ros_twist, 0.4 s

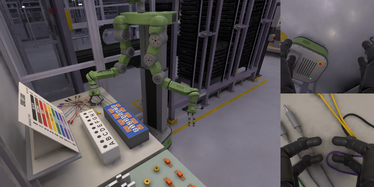R 503 -151 826, 22 26 -94, 77 -64 0, 16, tips 18 -16 131, 18 16 130, -18 16 130, -18 -16 130. L 17 491 669, 0 0 -100, 88 47 0, 126, tips 18 74 147, 18 -74 147, -18 -74 147, -18 74 147. Base. Camera 1140 932 1586, -65 -58 -49, -64 76 -6

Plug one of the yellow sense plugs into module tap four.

right_twist: {linear: {x: -0.001, y: 0.002, z: -0.012}, angular: {x: 0.00, y: 0.00, z: 0.00}}
right_gripper: {position: 0.016}
right_thumb: {thumb_x: 0.000, thumb_y: 0.000, thumb_z: 0.000}
right_index: {index_x: 0.000, index_y: 0.000, index_z: 0.000}
right_middle: {middle_x: 0.000, middle_y: 0.000, middle_z: 0.000}
right_ring: {ring_x: 0.000, ring_y: 0.000, ring_z: 0.000}
left_twist: {linear: {x: -0.001, y: 0.000, z: 0.000}, angular: {x: 0.00, y: 0.00, z: 0.00}}
left_gripper: {position: 0.126}
left_thumb: {thumb_x: 0.000, thumb_y: 0.000, thumb_z: 0.000}
left_index: {index_x: 0.000, index_y: 0.000, index_z: 0.000}
left_middle: {middle_x: 0.000, middle_y: 0.000, middle_z: 0.000}
left_ring: {ring_x: 0.000, ring_y: 0.000, ring_z: 0.000}
cmd_vel: {linear: {x: 0.000, y: 0.000}, angular: {z: 0.000}}
